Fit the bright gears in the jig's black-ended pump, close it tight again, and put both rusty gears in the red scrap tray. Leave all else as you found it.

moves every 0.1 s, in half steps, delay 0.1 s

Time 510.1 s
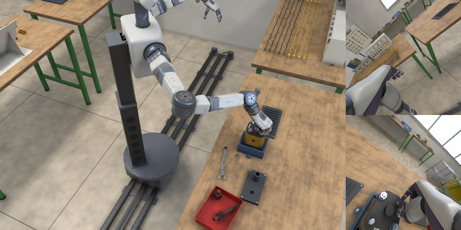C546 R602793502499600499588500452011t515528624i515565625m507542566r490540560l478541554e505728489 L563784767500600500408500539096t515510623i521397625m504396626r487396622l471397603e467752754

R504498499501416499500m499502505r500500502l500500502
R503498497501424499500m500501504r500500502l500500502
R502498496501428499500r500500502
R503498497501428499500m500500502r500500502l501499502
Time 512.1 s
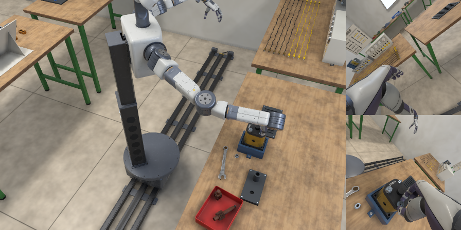C546 R603792502500600500508500600004t515533624i516560625m507543569r491540562l479540556e530743505 L563784767500600500408500539096t515510623i521397625m504396626r487396622l471397603e467752754

R499500499500518500500m500500497r500500497l500500498
R500500497499544499500
R500500497499574499500m500500497r499501497l500501498
R500500497500602500500
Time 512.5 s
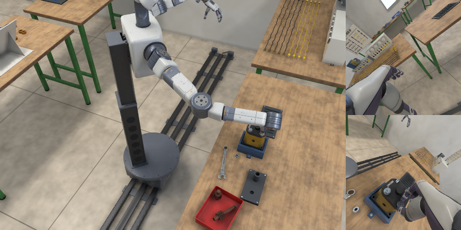C546 R603792502500600499527501596003t515533624i516560625m507544566r491540558l479540553e525743501 L563784767500600500408500539096t515510623i521397625m504396626r487396622l471397603e467752754

R499500499501612499500
R499500499501602499500i502486495m500501498r500501499l500501499
R499500499500590497500
R500500497500582497500e462448486
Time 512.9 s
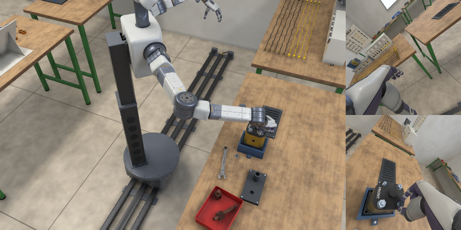C546 R603792502499600499583501556003t514534624i516561625m507544563r490541557l478541552e506731490 L563784767500600500408500539096t515510623i521397625m504396626r487396622l471397603e467752754

R499500499500578497500t503513496r500502499
R499500499501574499500
R499500499500572500500
R499500499500574500500
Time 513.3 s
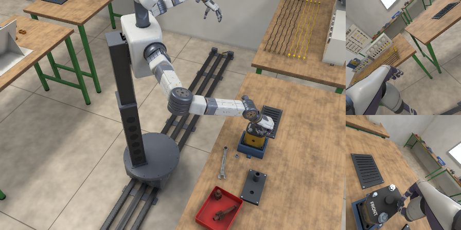C546 R603792502500600500600500507004t514534624i516560625m507545563r490543556l478542551e501723488 L563784767500600500408500539096t515510623i521397625m504396626r487396622l471397603e467752754

R499500499500578500500
R499500499499582499500
R499500499497594500500
R499500499499612501500
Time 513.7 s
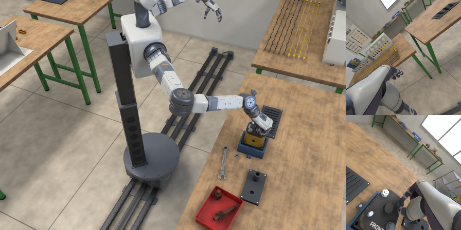C546 R603792502500600500593500463004t515534624i516561625m507545563r490543556l478542551e502724488 L563784767500600500408500539096t515510623i521397625m504396626r487396622l471397603e467752754

R499500499500624500500e575598537
R499500499500628500500
R500500500499628501500
R499502501499630501500t502513496i502488496
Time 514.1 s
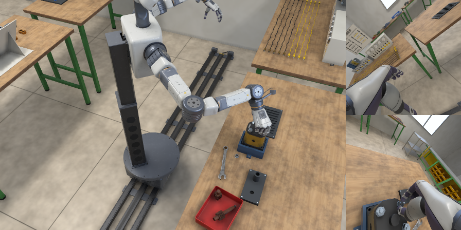C546 R603792502501600500528500404004t515533624i516560625m507545563r490543556l478542551e515741494 L563784767500600500408500539096t515510623i521397625m504396626r487396622l471397603e467752754

R499500501499594501500t501507498i501495498e572538564
R499500501499540501500t501500500i500501500
R497500500499478501500t501497500i500502500
R496500498501434501500t501496500i499504500
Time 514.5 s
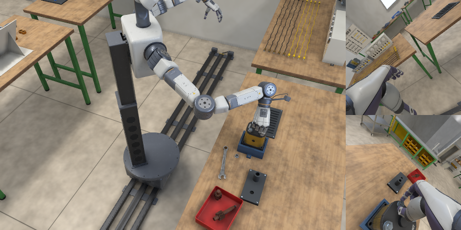C546 R603793502500600499477500403005t514532624i516561625m507545563r490543556l478542551e528750506 L564784767500600500408500539096t515510623i521397625m504396626r487396622l471397603e467752754

R497500497501404501500t500496500
R499500499501384501500t500497500m500500502r500499501l500499501
R500500500500374500500i500501500r500499502l500498502
R500498503500372500500l501498503
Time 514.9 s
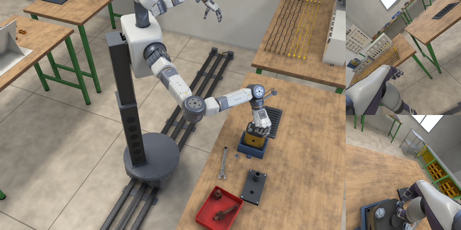C546 R603793501499600499543500410012t515528624i515565625m507544564r490542556l478541552e516743495 L563784767500600500408500539096t515510623i521397625m504396626r487396622l471397603e467752754

R500498503501380499500m500499507r500499506l501499505
R499498501503396500500m500499505r500499504
R500498500503410500500l500499503
R503498497501416499500i500501500m499500502r500500502l500500502
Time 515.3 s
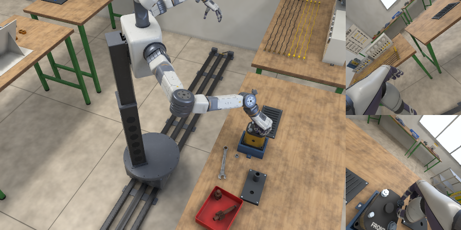C546 R602793502499600499594501465012t515527624i515566625m507543569r490541562l479539557e503726488 L563784767501600500408500539096t515510623i521397625m504396626r487396622l471397603e467752754

R504498499501422499500
R503498497501428499500m500500502r500500502l500500502
R501500499501428499500m500500502r500500502
R501500499501426499500i500499500m500500502
